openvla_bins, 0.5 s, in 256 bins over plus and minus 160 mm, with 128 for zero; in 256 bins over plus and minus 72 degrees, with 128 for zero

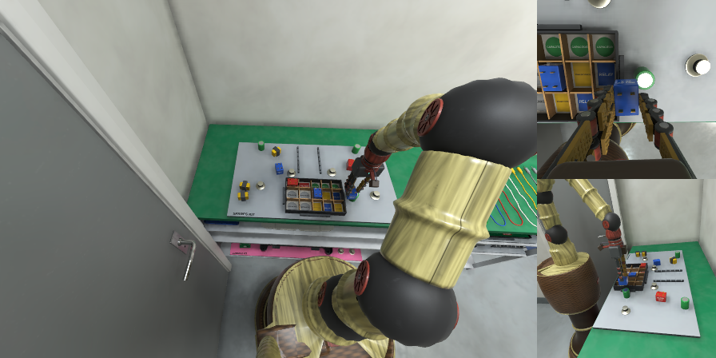R 355 40 879, 1 55 84, 100 0 -1, 33. Base. Camera 1736, 0 -54 -84

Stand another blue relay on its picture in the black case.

102 120 137 128 130 131 53 128 128 128
